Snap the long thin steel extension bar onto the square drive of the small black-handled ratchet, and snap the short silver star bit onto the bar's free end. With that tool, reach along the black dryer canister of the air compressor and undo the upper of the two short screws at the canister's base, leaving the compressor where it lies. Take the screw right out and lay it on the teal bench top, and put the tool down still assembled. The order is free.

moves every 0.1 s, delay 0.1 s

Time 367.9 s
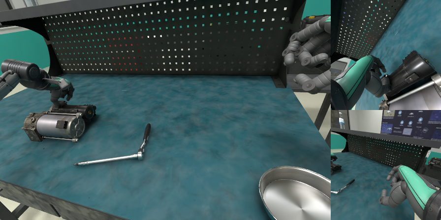C531 R550530322450578537510463592017t517525607i517570608m506544574r490540566l479539560e620531217 L396570398471594519479513403008t518470605i518438608m506457573r490460565l478461558e393549285 E519513

L500502501487500504500l500500501
L500501501485500504500
L499501501484500504500t499501501
L500500501485501504500
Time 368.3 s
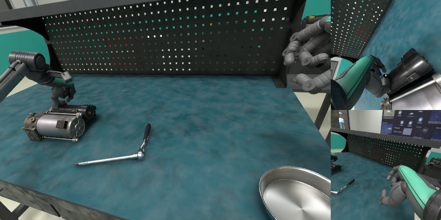C531 R550530322450578537510463592017t517525607i517570608m506544574r490540566l479539560e620531217 L395571398467594501480493402008t518471606i518438608m506457574r490460566l478461560e403545294 E519513

L500500501489501503500
L500500500493500503500t499499501
L499500499496500502500t500497500
hold
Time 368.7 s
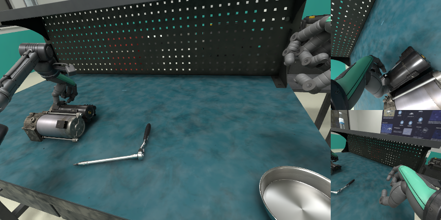C531 R550530322450578537510463592017t517525607i517570608m506544574r490540566l479539560e620531217 L395571397462591484480475405009t517471607i518438608m506457574r490460566l478461560e418535302 E519513

Lt500497499
hold
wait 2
Lt499496500i500505500
hold
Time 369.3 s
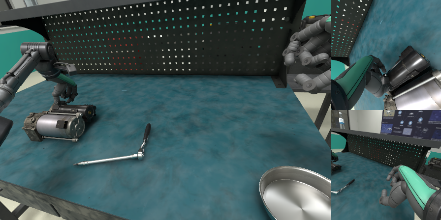C531 R550530322450578537510463592017t517525607i517570608m506544574r490540566l479539560e620531217 L395570397462591483480474406006t518468606i518438608m506457574r490460566l478461560e419535302 E519513

Li500505500
L499500500i500500499
Lt500498500
hold
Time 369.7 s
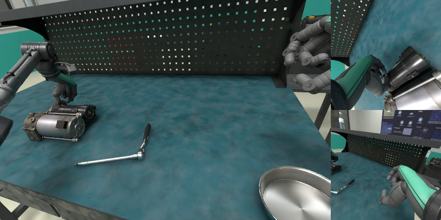C531 R550530322450578537510463592017t517525607i517570608m506544574r490540566l479539560e620531217 L395570397462591483480474406002t518465606i518440608m506457574r490460566l478461560e419535303 E519513

Lt500498500
Lt499497500
hold
Lt499502500
Lt500499498i501504498l501500499
Lt500495496i501507497m500500497r500500497l501500497
Lt500492496i502509496
